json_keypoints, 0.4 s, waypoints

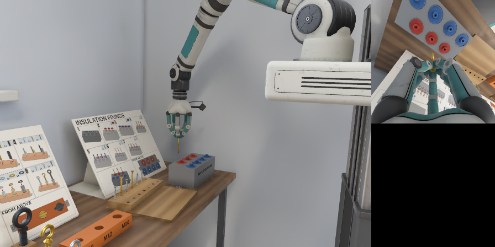R 556 -321 186, 0 0 -100, 38 92 0, 0, tips 0 -9 144, 8 -3 144, 5 6 144, -4 5 144, -8 -3 144. Base. Camera 99 858 432, 34 -93 -15, -94 -35 3
{"arm": {"points": [555.9, -321.5, 305.5, 552.3, -330.3, 185.5, 559.9, -311.8, 185.6], "thumb": [0.0, -9.4, 144.2], "index": [8.4, -3.3, 144.4], "middle": [5.0, 5.8, 144.3], "ring": [-4.4, 5.3, 144.4], "little": [-8.1, -3.2, 144.0]}, "base": [0.0, 0.0, 0.000]}

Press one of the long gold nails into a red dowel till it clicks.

{"arm": {"points": [523.7, -391.4, 305.6, 520.1, -400.2, 185.6, 527.9, -381.8, 185.7], "thumb": [0.0, 1.0, 137.5], "index": [-8.5, 2.9, 132.5], "middle": [-6.1, -9.0, 131.3], "ring": [6.4, -9.4, 132.2], "little": [8.7, 3.0, 131.9]}}
